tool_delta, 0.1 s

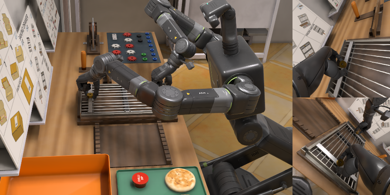R 105 920 1471, 0 100 1, -95 0 -31, 18, tips 14 23 124, 15 69 126, 7 44 67, -9 40 59, -21 40 54. L -193 919 1435, 0 100 -1, 78 0 -63, 17, tips 16 -24 124, 15 -69 126, 7 -44 67, -9 -39 59, -21 -39 53. Base. Camera 1803, 3 54 84, 100 -5 0

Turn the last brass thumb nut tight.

R499500500500501453503t500499500i500504499m499500506r499501504l501498503 L501499500500500453501t500500500i500498500m500500502r500500502l500500502 B500500500
